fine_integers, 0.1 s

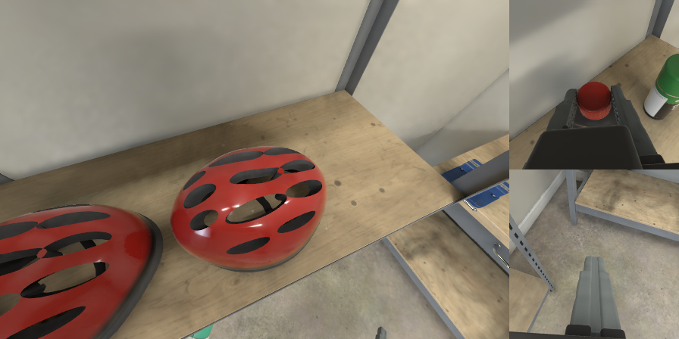R 174 -418 105, 48 -60 -64, -78 -62 0, 0. L 504 42 224, 79 -20 -58, -25 -97 0, 39. Base. Camera 271 2 913, 55 1 -83, 2 -100 0
17421,-41801,10470,23005,-11056,10779,0,50420,4176,22374,26714,-3338,13823,3871,0,0,0

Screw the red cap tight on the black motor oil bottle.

17365,-41832,10488,22992,-11054,10774,0,50371,4353,22128,24734,-7308,12795,2935,-9,1,1
